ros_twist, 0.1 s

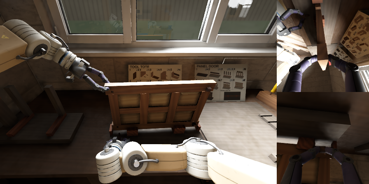R 451 8 98, 75 -10 -66, 10 99 -4, 9, tips 0 -14 145, 0 11 145. L 546 29 350, -4 -71 -70, 99 -13 7, 19, tips 0 18 145, 0 -18 146. Base. Head -12 34. Camera 106 -17 607, 81 -17 -57, -20 -98 0

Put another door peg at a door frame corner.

right_twist: {linear: {x: 0.081, y: 0.015, z: -0.001}, angular: {x: 0.06, y: 0.00, z: -0.08}}
right_gripper: {position: 0.000}
right_thumb: {thumb_x: 0.000, thumb_y: 0.000, thumb_z: 0.000}
right_index: {index_x: 0.000, index_y: 0.000, index_z: 0.000}
left_twist: {linear: {x: 0.000, y: 0.000, z: 0.000}, angular: {x: 0.00, y: 0.00, z: 0.00}}
left_gripper: {position: 0.004}
left_thumb: {thumb_x: 0.000, thumb_y: 0.000, thumb_z: 0.000}
left_index: {index_x: 0.000, index_y: 0.000, index_z: 0.000}
cmd_vel: {linear: {x: 0.000, y: 0.000}, angular: {z: 0.00}}
head: {pan: 0.00, tilt: 0.00}
